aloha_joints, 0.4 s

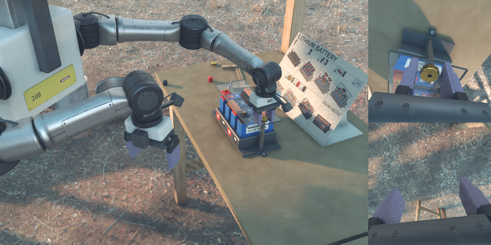R joints 100 31 -84 83 -83 97 -41, 597 -155 1218, 5 6 -100, 100 6 5, 94. L joints 84 43 -95 60 -88 77 -18, 653 406 995, 3 -2 -100, -56 -83 0, 39. Torso joints 404. Base. Camera 1061 -744 1843, -44 68 -58, 85 52 -3
[1.462, 0.757, -1.667, 1.040, -1.544, 1.349, -0.311, 0.41, 1.739, 0.539, -1.472, 1.444, -1.453, 1.695, -0.708, 1.00, 0.404, 0.000, 0.000, 0.000]

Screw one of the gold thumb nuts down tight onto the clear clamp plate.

[1.491, 0.752, -1.713, 1.052, -1.548, 1.344, 0.665, 0.41, 1.745, 0.537, -1.470, 1.439, -1.450, 1.702, -0.710, 1.00, 0.400, 0.000, 0.000, 0.000]
